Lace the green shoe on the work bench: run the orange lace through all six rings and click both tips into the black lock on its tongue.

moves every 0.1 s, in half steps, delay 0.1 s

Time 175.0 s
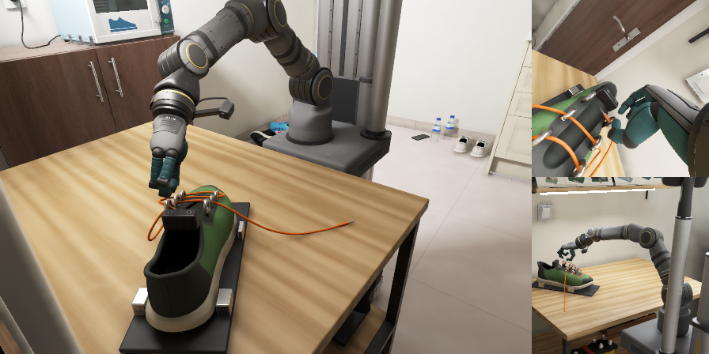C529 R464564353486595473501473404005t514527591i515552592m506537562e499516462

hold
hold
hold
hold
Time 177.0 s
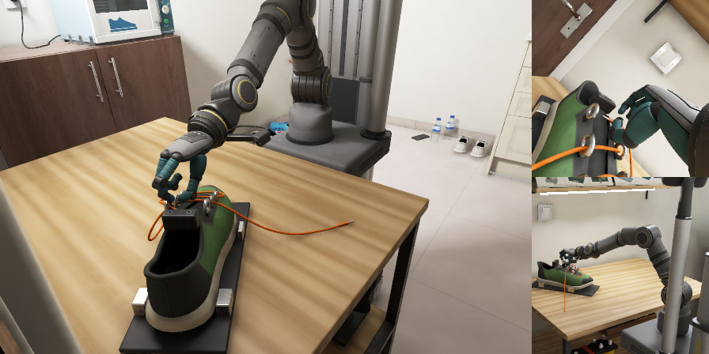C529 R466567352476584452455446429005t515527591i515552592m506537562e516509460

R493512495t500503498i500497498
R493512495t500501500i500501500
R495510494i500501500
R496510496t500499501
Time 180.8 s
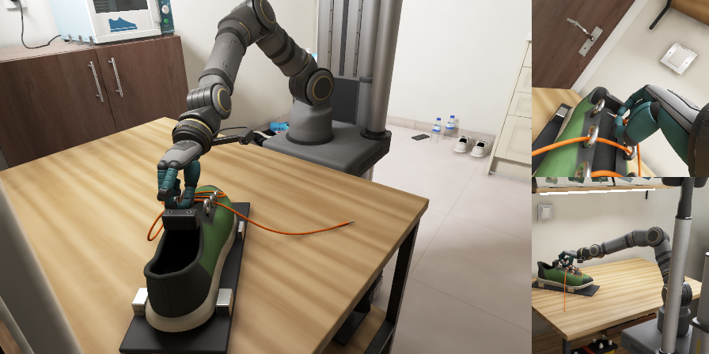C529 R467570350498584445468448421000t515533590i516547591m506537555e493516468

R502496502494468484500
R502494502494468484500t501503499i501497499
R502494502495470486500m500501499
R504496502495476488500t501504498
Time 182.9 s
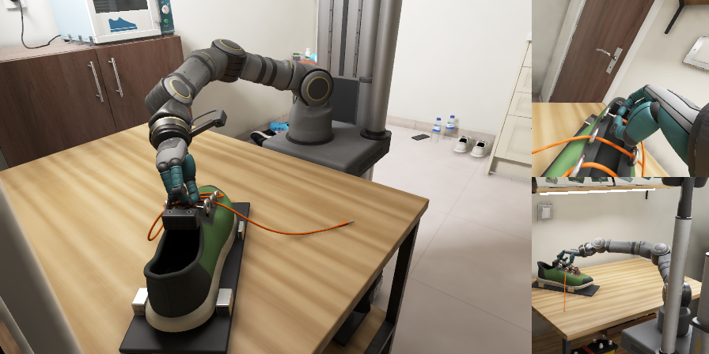C529 R472568351532583455489456411000t515533590i516547591m506537557e474539472

R512500501
R512500501
R510500501
hold
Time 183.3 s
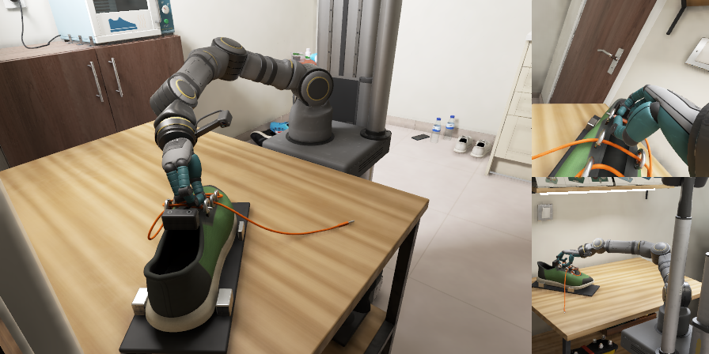C529 R475568351532583455488456411000t515533590i516547591m506537557e474538473

hold
hold
Rt501501500i500499500
Rt501500500i500499500
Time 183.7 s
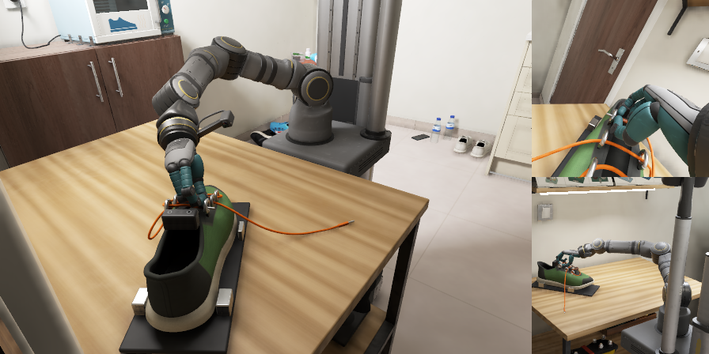C529 R475569351532583455488456411000t514533590i516547591m506537557e474538473

Rt500499500i500501500
Rt500498500i500502500
R500500500t500497500i500503500
Rt500496500i499504500
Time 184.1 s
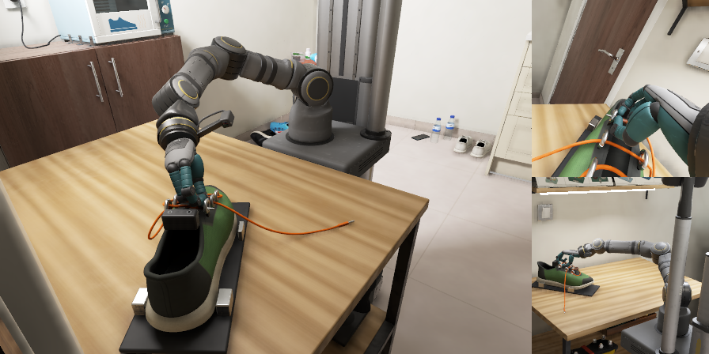C529 R475569351532583455488456411000t514533590i516548591m506537557e474538473

Rt501496500i500504500
Rt501496500
Ri500501500
Ri500499500
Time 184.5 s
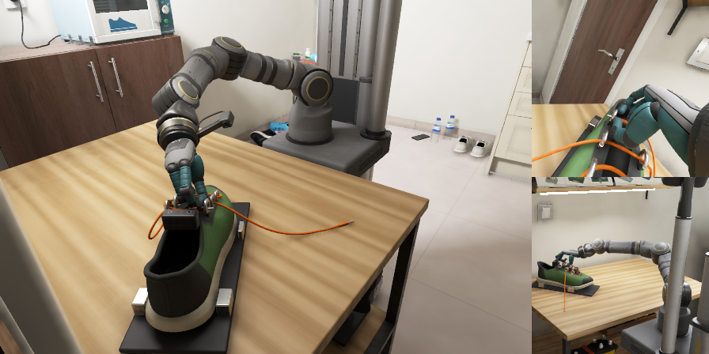C529 R475569351532583455488456411003t514529589i516552591m506537557e474538473

Rt501498501
Rt501499501
hold
hold
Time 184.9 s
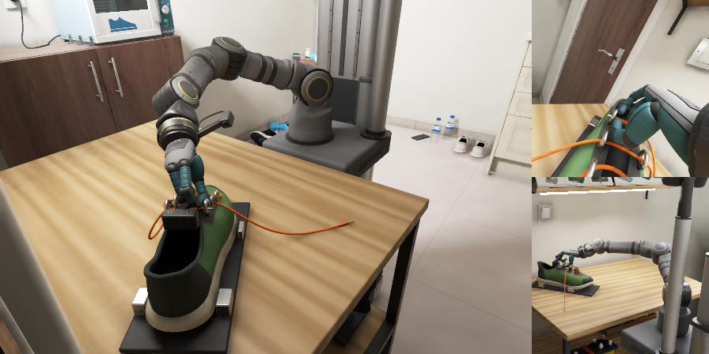C529 R475569351532583455488456411004t514527590i516551591m506537557e474538473

Rt501500501
hold
hold
Rt501500501
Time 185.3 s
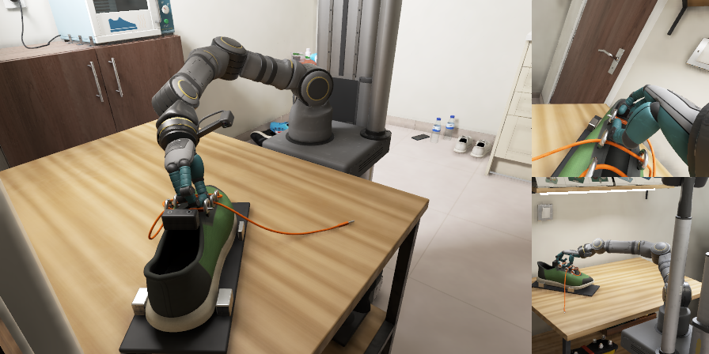C529 R475569351532583455488456411004t514528590i516551591m506537557e474538473

hold
hold
Rt501500501
hold
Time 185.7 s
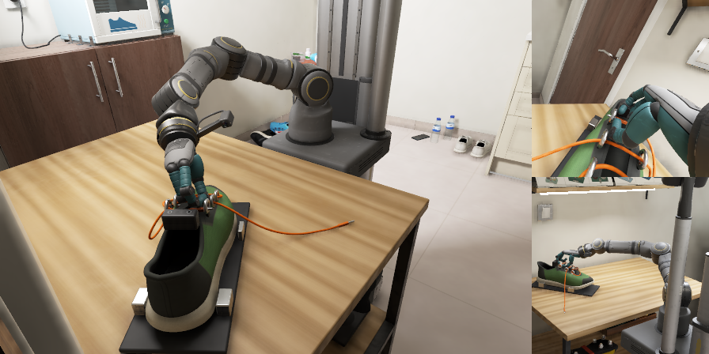C529 R475569351532583455489456411004t514528590i516551591m506537557e474538473

hold
Rt501500500
hold
Rt501501500
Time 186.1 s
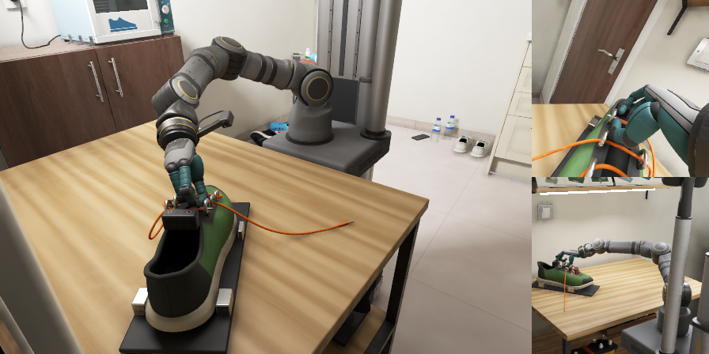C529 R475569351532583455489456411003t514528591i516551591m506537557e474538473

hold
hold
hold
Rt501500500
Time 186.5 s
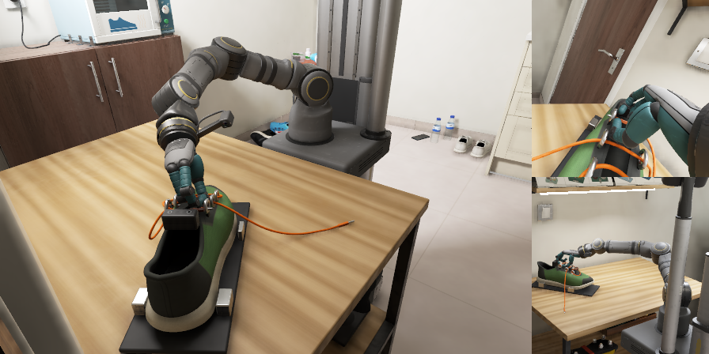C529 R475569351532583455489456411003t514528590i516551591m506537557e474538473

hold
Rt501500499
hold
hold
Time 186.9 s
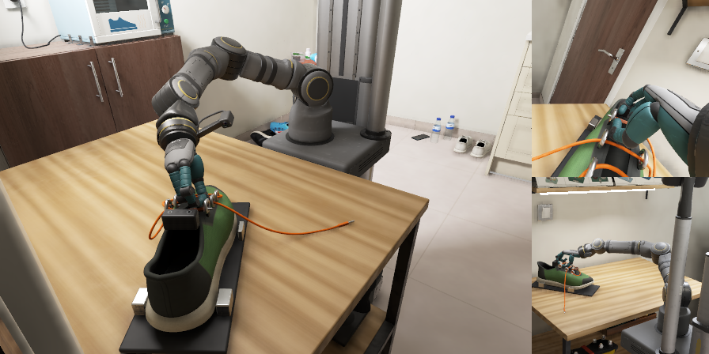C529 R475569351532583455489456411003t514528590i516551591m506537557e474538473

hold
Rt502501500
hold
hold
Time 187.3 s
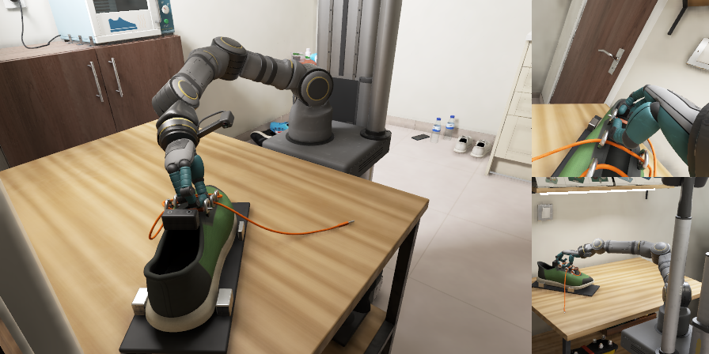C529 R475569351532583455489456411003t514528590i516551591m506537557e474538473

hold
hold
hold
hold
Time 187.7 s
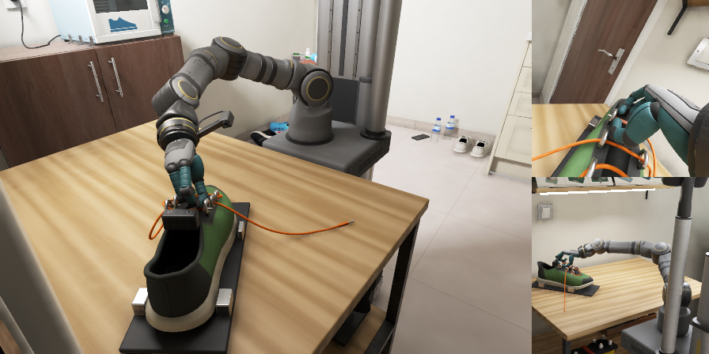C529 R475569351532583455489456411003t514528590i516551591m506537557e474538473

hold
hold
hold
hold
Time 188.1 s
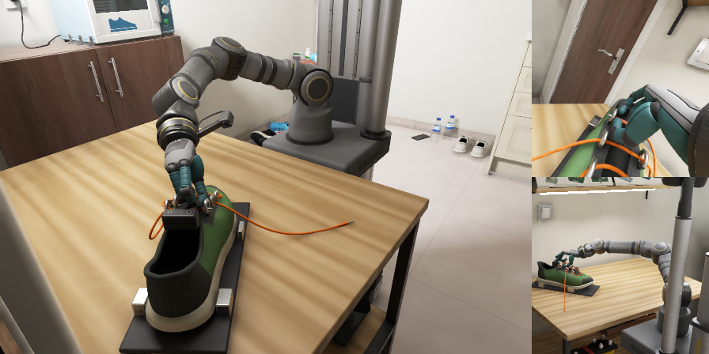C529 R475569351532583455489456411003t514528590i516551591m506537557e474538473

hold
hold
hold
hold
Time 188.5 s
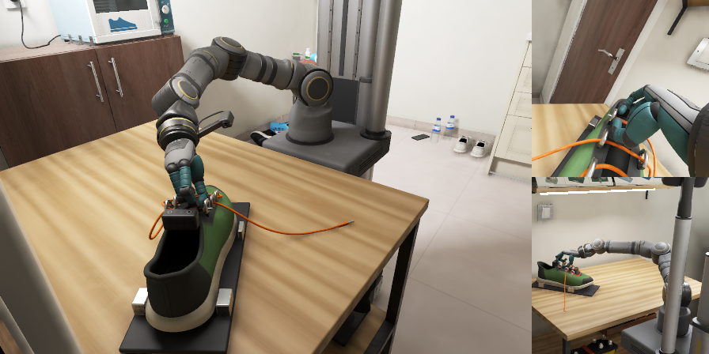C529 R475569351532583455489456411003t514528590i516551591m506537557e474538473

Rt502500501
hold
hold
Rt501500500
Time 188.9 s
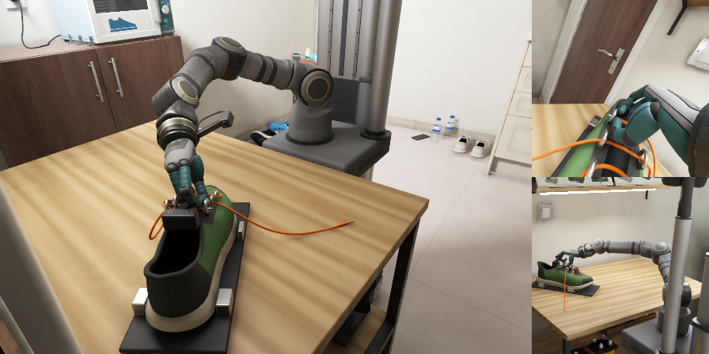C529 R475569351532583455488456411003t515528590i516551591m506537557e474538473

hold
hold
hold
hold
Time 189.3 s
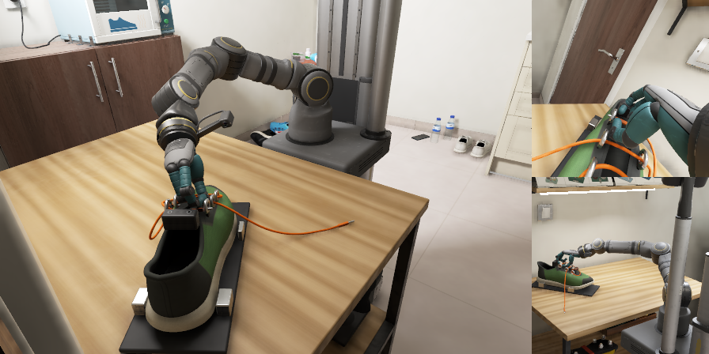C529 R475569351532583455489456411003t514528590i516551591m506537557e474538473

hold
hold
hold
hold
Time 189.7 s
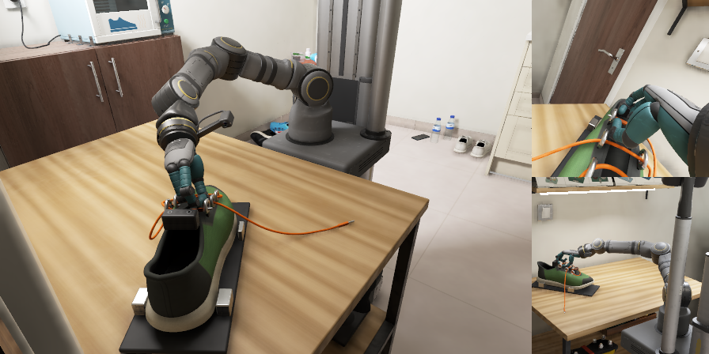C529 R475569351532583455489456411003t514528590i516551591m506537557e474538473

hold
hold
hold
hold
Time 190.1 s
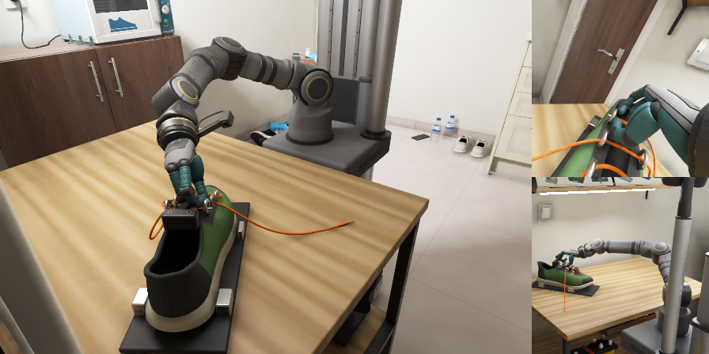C529 R475569351532583455489456411003t514528590i516551591m506537557e474538473

hold
hold
hold
hold
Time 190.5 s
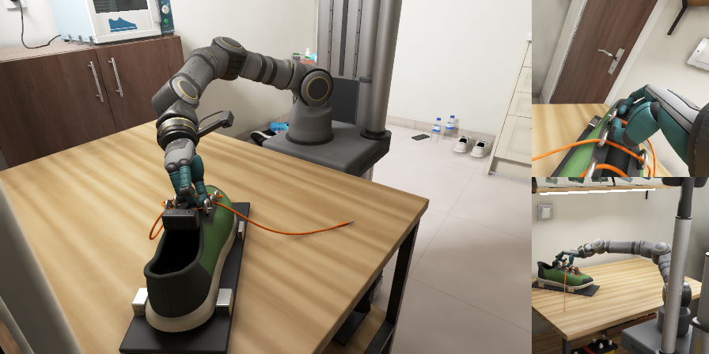C529 R475569351532583455489456411003t514528590i516551591m506537557e474538473

hold
hold
R500498498497502506500
R496500498492502517500
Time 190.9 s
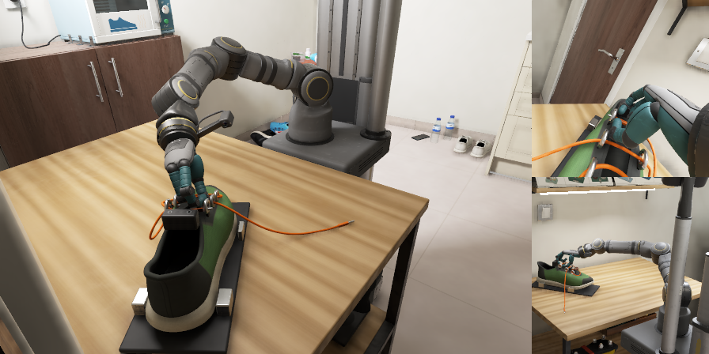C529 R475569351532583455489456411003t514528590i516551591m506537557e474538473

R492500497487504527500
R490502499486506536500
R488502497484506538500t500499500m500500502
R488504499482506540500t499499500i499501500m500500504
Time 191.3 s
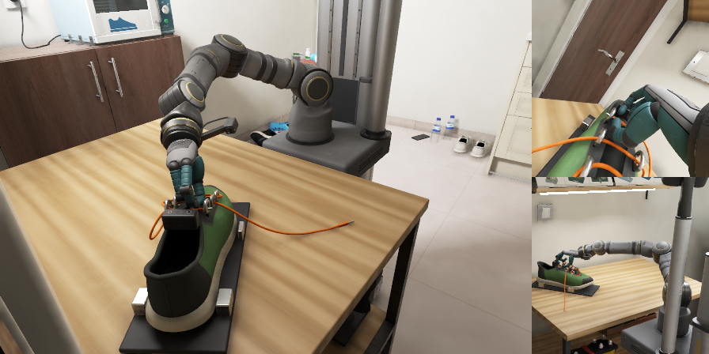C529 R474569350520584449493449414003t515528590i516551591m506537557e474536474

R488504497483506534500m500500504
R492502499489506527500m500500503
R496500498494504517500t500499500
Rm500500502
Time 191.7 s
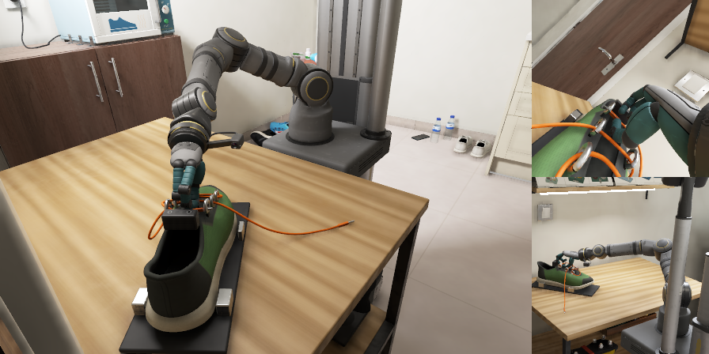C529 R471569350500580440502441420004t515527590i515552591m506537561e476533475

hold
R498500500t500503500i500498500
Rt500505500i501496500
hold
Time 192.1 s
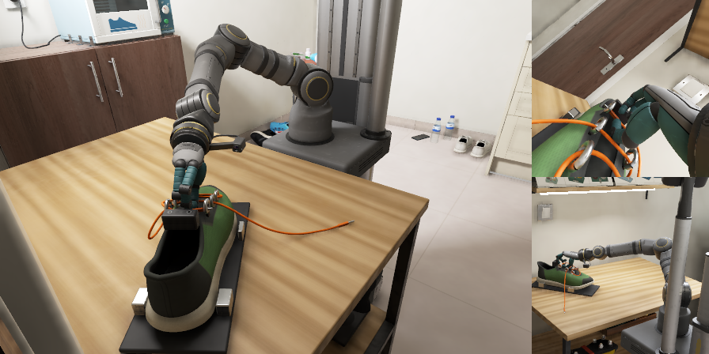C529 R471569350496580440504440420004t515527590i515552591m506536562e476532475

Ri501496500
Rt500502500i500496500
Rt500502500i500496500
Rt500503500i500496500
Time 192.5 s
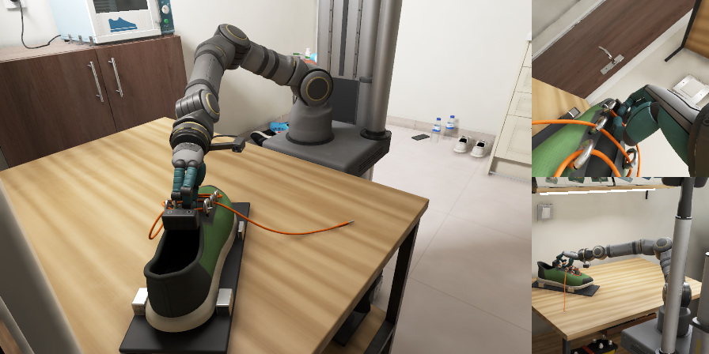C529 R471569350496580440504440420000t515532590i516547591m506537562e476532475

Rt500500499i500499499
Rt501502498i501497498m500500498
Rt501504497i501496497m500500497
hold
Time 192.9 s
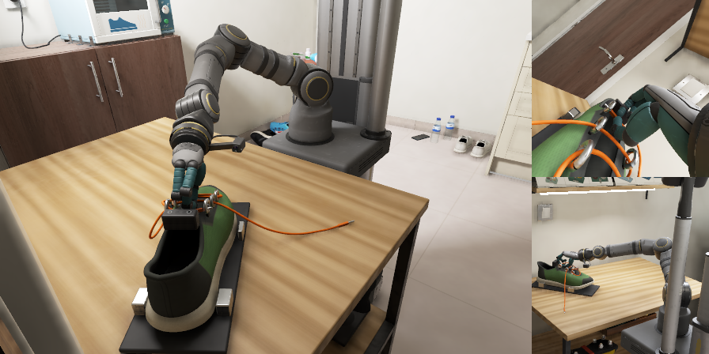C529 R471569350496580440504440420000t515532590i516546592m506537562e476532475

Rt500505497i500495497m500500497
Rm500500497
hold
Rm500500497
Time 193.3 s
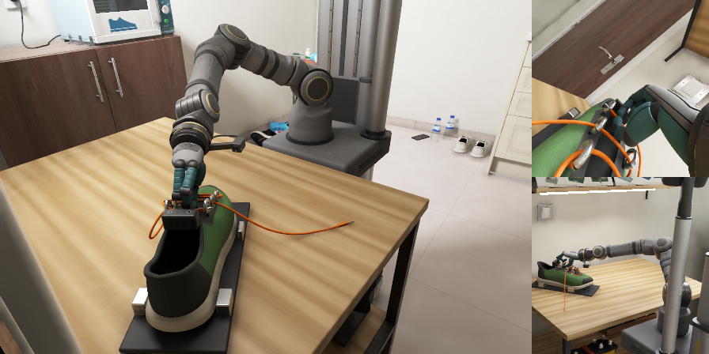C529 R471569350496580440504440420000t515532590i516546591m506537558e476532475

hold
R500500500502500500500t501506497i501494497m500500497
R500496502510504501500t501509496i502492496
R500492504520510502500i502492495m500501498
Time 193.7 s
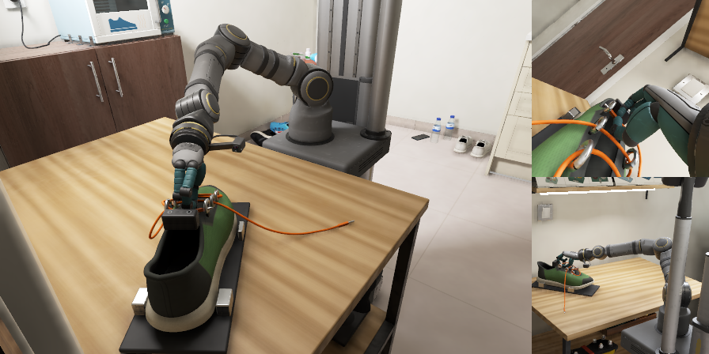C529 R471570350496580440504440420000t515532590i516546591m506537555e476532475

R502488504518510502500i501491495
R506490503t501509495i499491494m500501499
R508494503504502502500
R512496501
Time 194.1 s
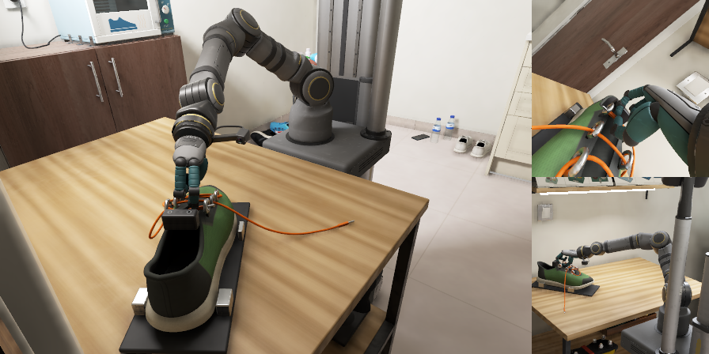C529 R471568350493585448500448415000t514533590i518545592m506538553e483523473

R514498501
R514500501
R510498501
R506498501
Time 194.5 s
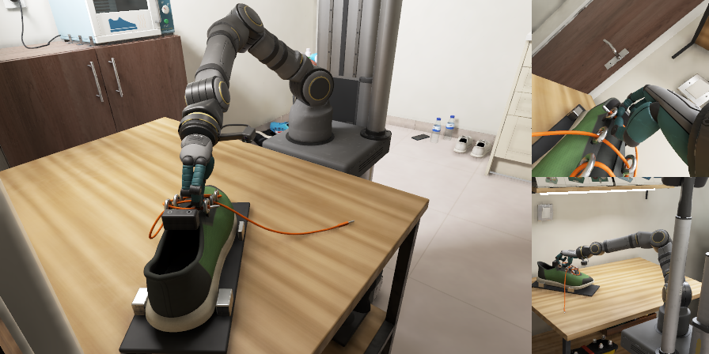C529 R474568351492585449501449414000t513532590i517545592m506538553e485521472

hold
Rt505509495
hold
hold
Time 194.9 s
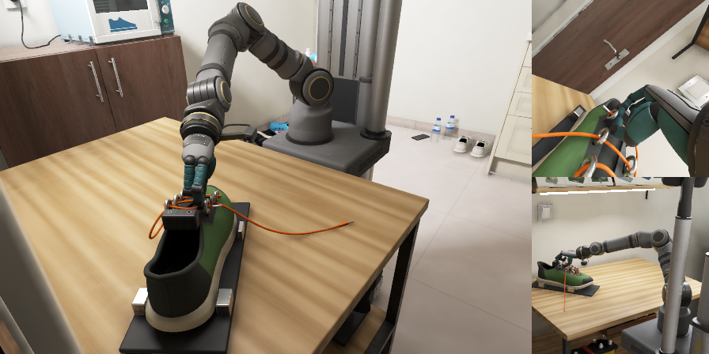C529 R474568351492585449500449414000t514532590i517545592m506538553e486521472

hold
Rt500508496i501493496
hold
hold
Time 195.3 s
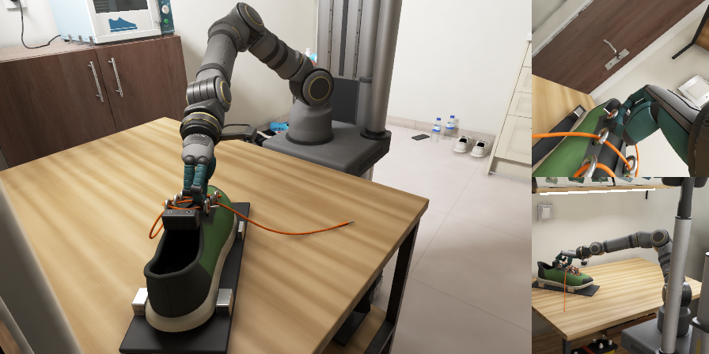C529 R474568351492586449501449414000t515534589i516543590m506538553e486521472

Rt501507497i501494497
Rt501508496i501493496
hold
Rt500504497i500496497m500499502
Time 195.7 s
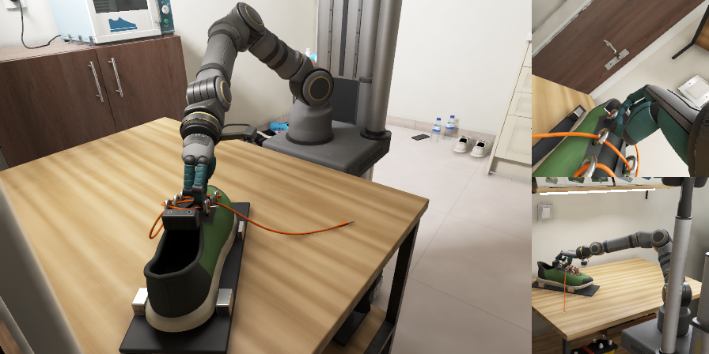C529 R474568351492585449500449414000t515535590i517543591m506538553e486521472

Rt500497499i498503499m500500505
Rt500492501i498509501m500499508
Ri498509501m500499507
hold
